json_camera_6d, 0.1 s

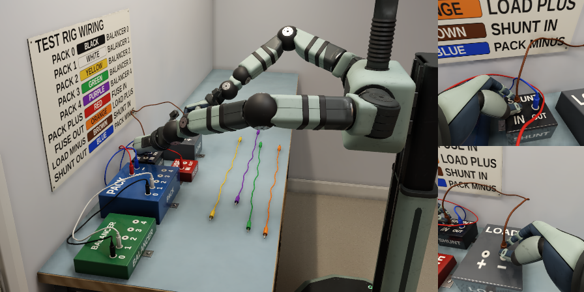R -116 -70 1607, -34 90 -27, -90 -22 38, 1, tips 14 29 104, 15 48 106, 6 38 53, -9 36 47. L -236 14 1441, -7 37 93, 100 0 7, 1, tips 13 -31 105, 13 -50 105, 6 -38 53, -9 -36 47. Base. Camera 678, 1 -92 -40
{"right": {"position": [-0.116, -0.070, 1.607], "rotation": [-0.287, -0.370, -0.884, -0.897, -0.220, 0.384], "gripper": 0.001, "thumb": [0.014, 0.029, 0.104], "index": [0.015, 0.048, 0.106], "middle": [0.006, 0.038, 0.053], "ring": [-0.009, 0.036, 0.047]}, "left": {"position": [-0.236, 0.014, 1.441], "rotation": [-0.026, -0.930, 0.367, 0.997, 0.002, 0.075], "gripper": 0.001, "thumb": [0.013, -0.031, 0.105], "index": [0.013, -0.050, 0.105], "middle": [0.006, -0.038, 0.053], "ring": [-0.009, -0.036, 0.047]}, "base": [0.000, 0.000, 0.000]}

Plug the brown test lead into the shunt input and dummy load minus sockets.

{"right": {"position": [-0.115, -0.066, 1.609], "rotation": [-0.291, -0.365, -0.884, -0.897, -0.216, 0.385], "gripper": 0.000, "thumb": [0.014, 0.043, 0.100], "index": [0.016, 0.033, 0.100], "middle": [0.006, 0.038, 0.053], "ring": [-0.009, 0.036, 0.047]}, "left": {"position": [-0.236, 0.016, 1.443], "rotation": [-0.027, -0.929, 0.369, 0.997, 0.000, 0.072], "gripper": 0.000, "thumb": [0.013, -0.044, 0.100], "index": [0.015, -0.037, 0.101], "middle": [0.006, -0.038, 0.053], "ring": [-0.009, -0.036, 0.048]}, "base": [0.000, 0.000, 0.000]}
